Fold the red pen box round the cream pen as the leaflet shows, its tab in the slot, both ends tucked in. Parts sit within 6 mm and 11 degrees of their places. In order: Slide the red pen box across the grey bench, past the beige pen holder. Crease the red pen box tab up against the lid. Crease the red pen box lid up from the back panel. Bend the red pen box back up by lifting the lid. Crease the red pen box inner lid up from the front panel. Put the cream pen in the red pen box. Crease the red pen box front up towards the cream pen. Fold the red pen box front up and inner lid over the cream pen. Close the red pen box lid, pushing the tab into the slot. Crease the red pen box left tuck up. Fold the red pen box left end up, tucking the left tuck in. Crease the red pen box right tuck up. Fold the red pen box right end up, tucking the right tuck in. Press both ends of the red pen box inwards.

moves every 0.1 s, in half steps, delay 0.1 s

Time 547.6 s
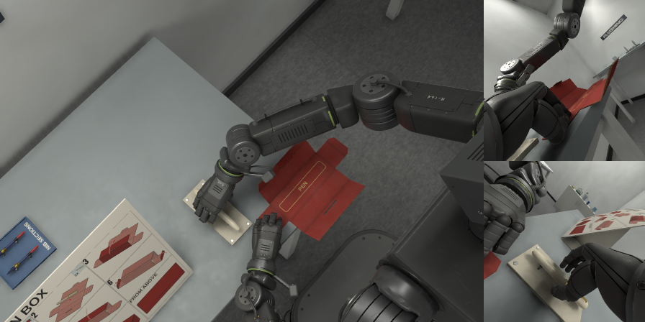C572 R480860336491599493443490418034t513516605i518563605m503563605r489563602l477565592e563798378 L515867332521569569494571430000t518463567i514459605m505463562r491466556l481467550e526820226

Rt500505500r500495500l500495500 Li500501499
Rt500505500i500495500m500495500r500495500l500495500 Li500500499
Rt500505500i500495500m500495500r500495500l500495500
Rt500504500i500495500m500495500r500495500l500495500 Li499500500
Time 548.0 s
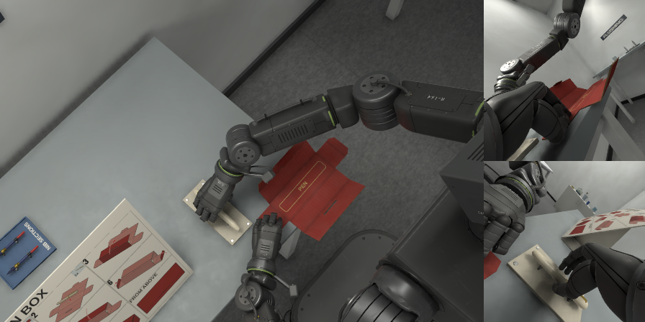C572 R480860336491599493444490418022t513522605i518557605m503557605r489557602l477559592e563798378 L515867332521569569494571430000t518463567i514459605m505463562r491466556l481467550e526820226

Rt500504500i500495500m500495500r500495500l500495500 Li499499500
Rt500505500i500495500m500495500r500495500l500495500
Ri500495500m500495500r500495500l500495500 Li500501499
Rt500499500m500495500r500495500l500495500 Li500500499
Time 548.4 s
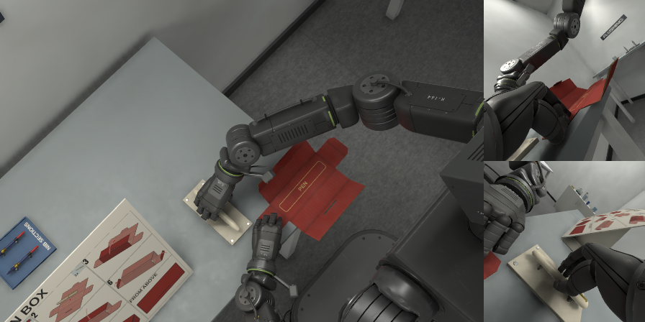C572 R480860336491599493443490418012t513526605i518551606m503551605r489551602l477553592e563798378 L515867332521569569494571430000t518463567i514458605m505463562r491466556l481467550e526820225

Ri500500499m500495500r500495500l500495500
Rt500507498i500497499m500500499r500495500l500495500 Li499499500
Rt500511497i500497499
Ri499496499r500499499
